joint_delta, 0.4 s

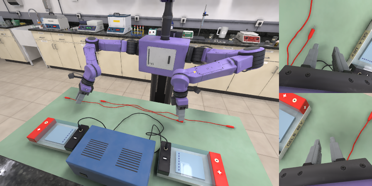R joints 106 66 68 109 -94 -95 -59, 565 -381 93, 42 -39 -82, -69 -73 0, 26. L joints 117 48 61 118 -58 -100 28, 461 210 91, 11 20 -97, 92 35 18, 38. Torso joints 674. Base. Camera 974 178 583, -75 -29 -59, -37 93 1

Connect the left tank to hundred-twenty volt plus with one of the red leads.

R508608489452509438561512 L511354432495608349536499 B500500500
